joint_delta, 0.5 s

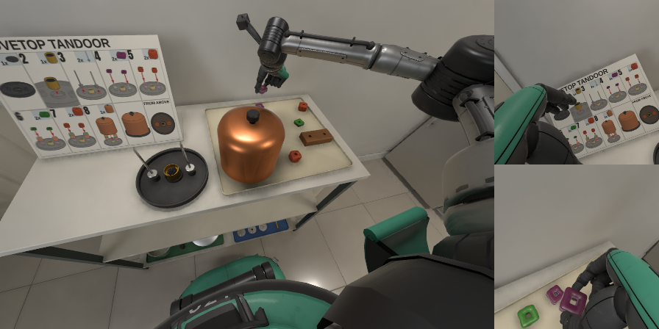R joints 105 52 -98 94 51 -79 115, 646 -286 130, 30 17 -94, 49 -87 0, 17, tips 15 24 124, 15 68 126, 7 44 65, -10 42 58, -22 41 53. L joints 105 104 -52 139 96 -65 45, 396 271 365, 34 -25 -91, -94 0 -35, 96, tips 15 12 123, 21 -106 124, 4 -106 125, -13 -107 122, -28 -104 102. Torso joints 205. Base. Camera 148 -28 443, 53 -24 -82, -34 -94 6

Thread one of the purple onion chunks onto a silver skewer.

R541483511632540507446485t500506499i501495499m500500500r500500500l500500499 L500501499501500501500500 B500500500
